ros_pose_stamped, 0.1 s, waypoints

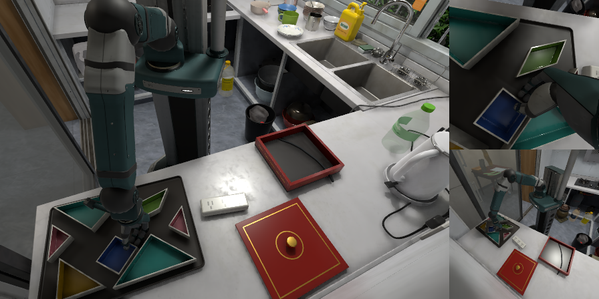R 615 39 793, 58 -18 -80, -76 23 -60, 15, tips 15 32 124, 21 62 125, 4 61 125. Base. Camera 809 308 1494, -65 -6 -76, -15 99 5
pose: {position: {x: 0.6152, y: 0.0387, z: 0.7928}, orientation: {x: -0.563, y: 0.762, z: -0.256, w: 0.190}}
gripper: {position: 0.0149}
thumb: {thumb_x: 0.0148, thumb_y: 0.0318, thumb_z: 0.1242}
index: {index_x: 0.0207, index_y: 0.0618, index_z: 0.1251}
middle: {middle_x: 0.0041, middle_y: 0.0614, middle_z: 0.1251}
base: {forward: 0.0000, left: 0.0000, turn_left: 0.000}

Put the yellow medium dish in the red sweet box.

pose: {position: {x: 0.6149, y: 0.0387, z: 0.7918}, orientation: {x: -0.563, y: 0.762, z: -0.258, w: 0.190}}
gripper: {position: 0.0159}
thumb: {thumb_x: 0.0149, thumb_y: 0.0322, thumb_z: 0.1242}
index: {index_x: 0.0207, index_y: 0.0619, index_z: 0.1251}
middle: {middle_x: 0.0041, middle_y: 0.0631, middle_z: 0.1256}
base: {forward: 0.0006, left: 0.0000, turn_left: 0.001}
